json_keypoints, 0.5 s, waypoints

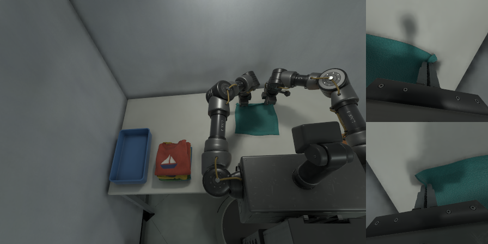R 655 -92 23, 17 0 -99, -99 2 -17, 3. L 658 62 24, 18 0 -98, 98 -3 18, 3. Base. Camera -148 278 1074, 55 13 -83, 1 -99 -14
{"right": {"points": [634.6, -92.0, 141.7, 666.3, -92.6, 25.3, 643.5, -92.2, 21.4]}, "left": {"points": [636.4, 62.2, 141.8, 669.3, 61.6, 25.8, 646.3, 62.1, 21.6]}, "base": [0.0, 0.0, 0.000]}

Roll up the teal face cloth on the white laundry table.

{"right": {"points": [627.9, -94.2, 139.6, 667.1, -94.0, 25.5, 642.9, -93.5, 19.9]}, "left": {"points": [630.7, 63.4, 139.6, 670.0, 61.5, 25.6, 645.8, 62.1, 19.9]}}
